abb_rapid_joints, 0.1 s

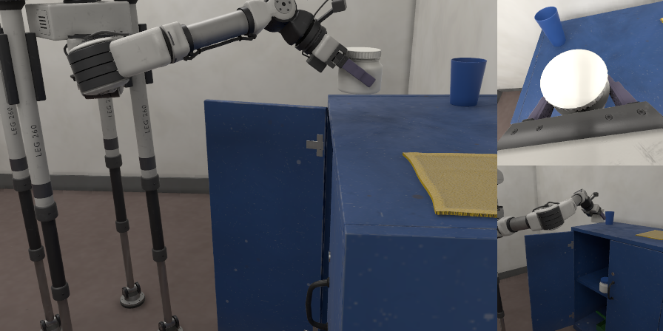R joints 26 100 -76 104 -102 54 32, 768 361 986, 47 65 -60, 81 -59 0, 86. Torso joints 487. Camera 1431 -447 1171, -75 57 -35, 61 79 -3
MoveAbsJ [26.1,100.5,-75.5,103.7,-101.9,54.1,32.3], vmax, fine, tool0;
g_MoveTo 85.8;
Set_torso [486.7];

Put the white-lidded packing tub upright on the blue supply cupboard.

MoveAbsJ [19.9,98.9,-78.6,95.1,-104.9,51.1,30.2], vmax, fine, tool0;
g_MoveTo 81.4;
